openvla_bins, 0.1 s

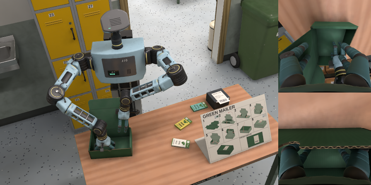R -204 362 1757, 8 75 66, -100 8 3, 76, tips 19 -46 131, 19 46 131, -19 46 131, -19 -47 131. L -101 194 1713, -13 76 64, 4 65 -76, 80, tips 18 48 131, 19 -48 131, -19 -48 131, -19 48 131. Base. Camera 2223, -8 -75 -65

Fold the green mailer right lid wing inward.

128 128 128 128 128 128 169 128 128 128 128 128 128 128 128 128 128 128 128 128 129 128 128 128 128 184 128 128 128 128 128 128 128 128 128 128 128 128 128 128 128
